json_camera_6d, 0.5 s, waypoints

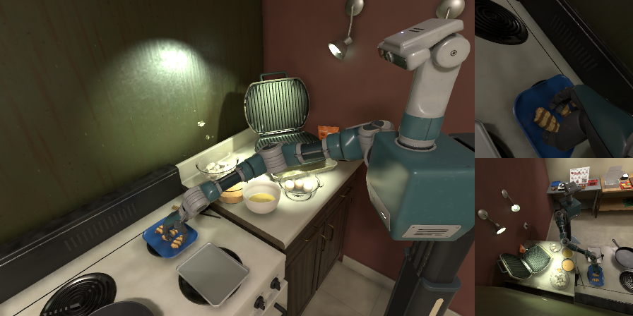R -228 307 967, 7 87 49, -95 -9 30, 41, tips 15 19 125, 24 74 126, 6 76 125, -10 40 66, -21 39 60. Base. Camera 714, -7 -87 -49
{"arm": {"position": [-0.228, 0.307, 0.967], "rotation": [-0.309, 0.483, -0.819, -0.949, -0.095, 0.302], "gripper": 0.041, "thumb": [0.015, 0.019, 0.125], "index": [0.024, 0.074, 0.126], "middle": [0.006, 0.076, 0.125], "ring": [-0.010, 0.040, 0.066], "little": [-0.021, 0.039, 0.060]}, "base": [0.000, 0.000, 0.000]}

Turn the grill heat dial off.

{"arm": {"position": [-0.222, 0.246, 0.933], "rotation": [-0.309, 0.483, -0.819, -0.949, -0.095, 0.302], "gripper": 0.041, "thumb": [0.015, 0.019, 0.125], "index": [0.024, 0.074, 0.126], "middle": [0.006, 0.075, 0.125], "ring": [-0.010, 0.040, 0.066], "little": [-0.021, 0.039, 0.059]}, "base": [0.000, 0.000, 0.000]}
